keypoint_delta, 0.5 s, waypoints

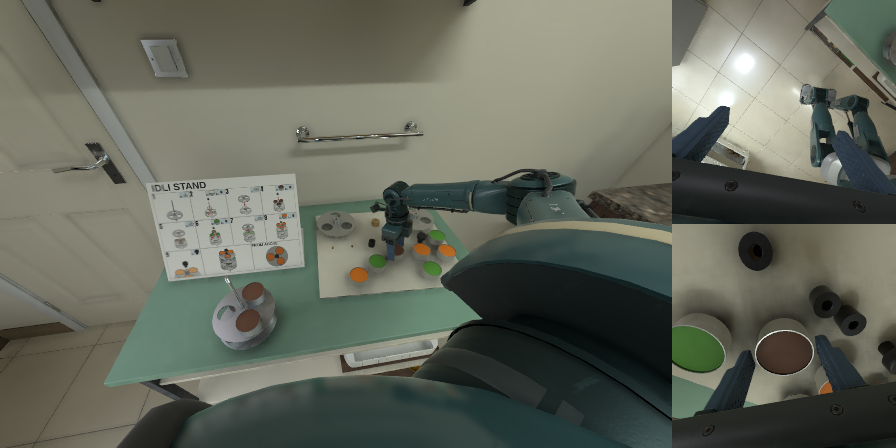R 199 555 502, 14 98 -10, 59 0 81, 65. L -471 96 -106, 0 100 0, 83 0 56, 110. Base. Head -34 41. Camera 598, 0 66 75, 100 0 0

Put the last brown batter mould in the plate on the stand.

R502504500521500533474500468 L500500500 E500500
